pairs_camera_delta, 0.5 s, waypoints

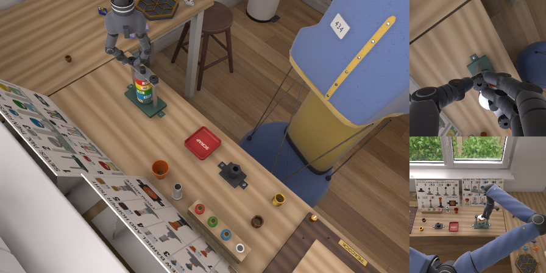R -234 -248 949, -10 51 86, 97 -12 19, 15, tips 0 -19 176, 15 19 177, -15 18 177. Base. Camera 1621, 11 -51 -85

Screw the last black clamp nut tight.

position x=+0 y=-3 z=+1 rotation rx=-3.6 ry=+17.3 rz=+29.5 grip=-15 thumb thumb_x=+0 thumb_y=+21 thumb_z=-10 index index_x=+0 index_y=-14 index_z=-5 middle middle_x=+0 middle_y=-13 middle_z=-5 | base forward=+0 left=+0 turn_left=+0.0
